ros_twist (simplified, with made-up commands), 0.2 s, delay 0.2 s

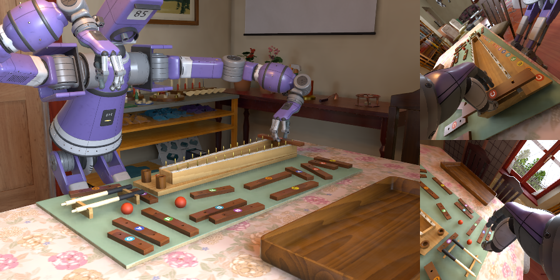R 460 -229 337, 0 0 -100, 98 17 0, 36, tips 15 21 124, 24 72 125, 6 72 125, -10 40 67. L 445 512 83, 0 1 -100, -1 100 1, 35, tips 15 -22 124, 24 -72 126, 7 -72 126, -10 -41 61. Base. Camera 1434 -779 448, -71 66 -23, 68 73 0

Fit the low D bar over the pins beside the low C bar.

right_twist: {linear: {x: 0.000, y: 0.000, z: 0.000}, angular: {x: 0.00, y: 0.00, z: 0.00}}
right_gripper: {position: 0.036}
right_thumb: {thumb_x: 0.000, thumb_y: 0.000, thumb_z: 0.000}
right_index: {index_x: 0.000, index_y: 0.000, index_z: 0.000}
right_middle: {middle_x: 0.000, middle_y: 0.000, middle_z: 0.000}
right_ring: {ring_x: 0.000, ring_y: 0.000, ring_z: 0.000}
left_twist: {linear: {x: 0.062, y: -0.055, z: 0.081}, angular: {x: 0.00, y: 0.00, z: 0.57}}
left_gripper: {position: 0.036}
left_thumb: {thumb_x: 0.000, thumb_y: 0.000, thumb_z: 0.000}
left_index: {index_x: 0.000, index_y: 0.000, index_z: 0.000}
left_middle: {middle_x: 0.000, middle_y: 0.000, middle_z: 0.000}
left_ring: {ring_x: 0.000, ring_y: 0.000, ring_z: 0.000}
cmd_vel: {linear: {x: 0.000, y: 0.000}, angular: {z: 0.00}}
